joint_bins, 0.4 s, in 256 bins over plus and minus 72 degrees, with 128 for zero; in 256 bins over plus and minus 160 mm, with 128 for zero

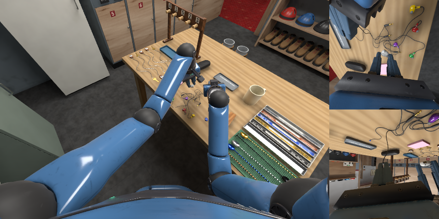R joints 0 9 118 -11 -67 -3, 638 -254 132, 85 -17 -49, 8 98 -20, 4. L joints -30 53 61 7 -97 53, 653 -148 124, 18 -25 -95, -33 90 -29, 20. Torso joints 622. Camera 102 -1 686, 56 -1 -83, -1 -100 0

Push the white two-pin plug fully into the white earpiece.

139 122 144 166 123 89 1 125 139 113 127 134 146 0 128
